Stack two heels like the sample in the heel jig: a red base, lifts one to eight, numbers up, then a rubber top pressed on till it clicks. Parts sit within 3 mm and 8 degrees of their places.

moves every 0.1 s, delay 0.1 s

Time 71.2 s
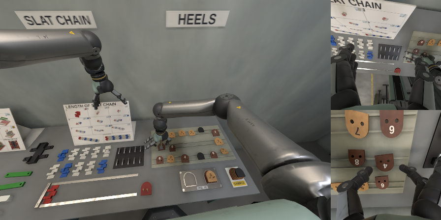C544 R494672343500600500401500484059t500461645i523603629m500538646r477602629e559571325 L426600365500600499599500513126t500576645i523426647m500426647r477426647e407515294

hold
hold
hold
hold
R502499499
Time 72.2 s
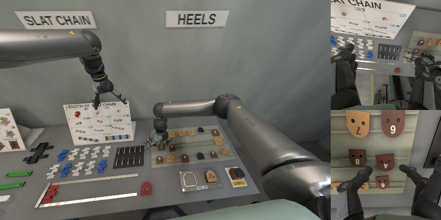C544 R494672343500600500401500484059t500461645i523603629m500538646r477602629e559571325 L426600365500600499599500513126t500576645i523426647m500426647r477426647e406515294

R500515503
R500517502e494507498
R500515500
R501509499
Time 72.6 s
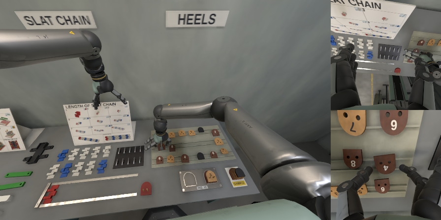C544 R494678344500600500401500485059t500461645i523603629m500538646r477602629e557573324 L426600365500600499599500513126t500576645i523426647m500426647r477426647e406515294

R501504499
hold
hold
hold
Rt500503500m500497500
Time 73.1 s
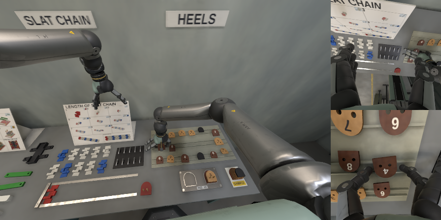C544 R494680344500600500401500485059t500461645i523603629m500538646r477602629e556575324 L426599365500600499599500513126t500576645i523426647m500426647r477426647e407515294

Rt500505500m500495500
hold
Rt500505500m500495500
Rt500505500m500495500
Rt500505500m500495500
Rt500503500i500499501
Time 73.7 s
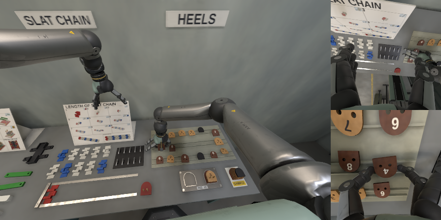C544 R494680344500600500401500485048t500466645i523603629m500532647r477602629e557575324 L426599365500600499599500513126t500576645i523426647m500426647r477426647e407515294

Rt500508498i500495504m500486497r500496504
Rt500514496i500494505m500477493r500494505
Rt500516496i500494505m500475492
R502495499t500517496i500494505m500474492r500494505
R503488497500501501500i500494505r500494505
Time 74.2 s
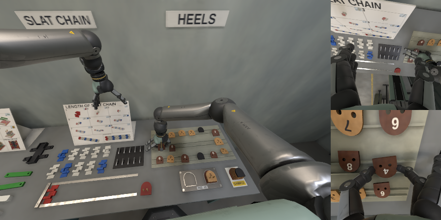C544 R494680344500600500401500485045t500468645i523598633m500530646r477597634e557575324 L426599365500600499599500513126t500576645i523426647m500426647r477426647e407515294

R511483493i500493505r500493505
R525481485500501500500i500493504
R537483478500502499500
R543488474i500494504r500495503
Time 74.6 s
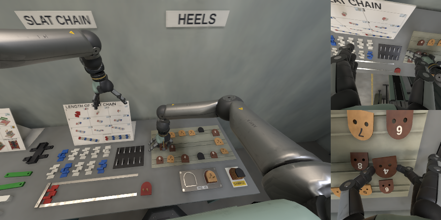C544 R500674341499600500401499486045t500468645i523590639m500530646r477590639e565572325 L426600365500600499599500513126t500576645i523426647m500426647r477426647e407515293

R545492473500501500500i500493504r500494504e546493492
R547493472e547492489
R547493472499502500500i500497501e545494486
R547494472i500497501r500499500
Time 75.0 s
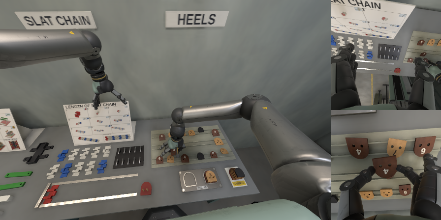C544 R518670330500600501401500488045t500468645i523582643m500530646r477585642e585569321 L426600365500600499599500513126t500576645i523426647m500426647r477426647e406515294

R547494472i500497501r500501499
R546494472500501499500
R546494471500502499500i500498501r500498501
R546494472
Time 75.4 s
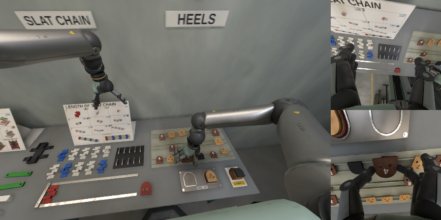C544 R538667318500600500400500490045t500468645i523579644m500530646r477584642e605566311 L426599365500600499599500513126t500576645i523426647m500426647r477426647e406515294

R546495473500501500500
R545495473500501500500e540490460
R537497477500501499500
R525499484499501499500
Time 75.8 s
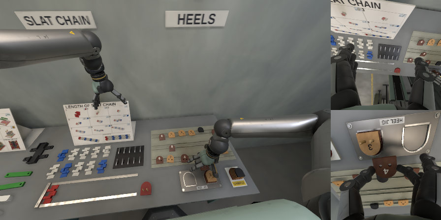C544 R558665306499600500400500492045t500468645i523578645m500530646r477582644e624563295 L426599365500600499599500513126t500576645i523426647m500426647r477426647e406515294

R513501491
R505500496
hold
hold
